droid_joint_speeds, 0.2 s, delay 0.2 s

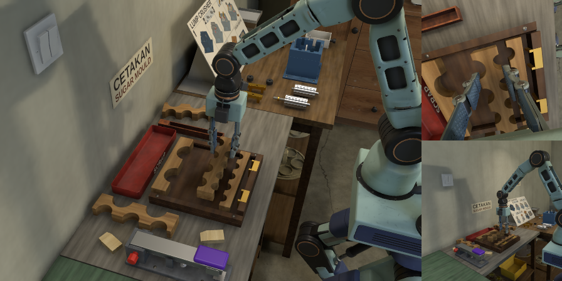R joints -11 19 -12 113 5 48 87, 465 9 87, 1 0 -100, -100 0 -1, 43. Torso joints 271. Base. Camera 250 875 881, 21 -73 -65, -95 -30 3

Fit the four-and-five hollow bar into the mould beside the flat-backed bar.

[0.01, 0.14, 0.02, 0.05, 0.05, -0.18, -0.03, 0.76, 0.000, 0.000, 0.000, 0.00]
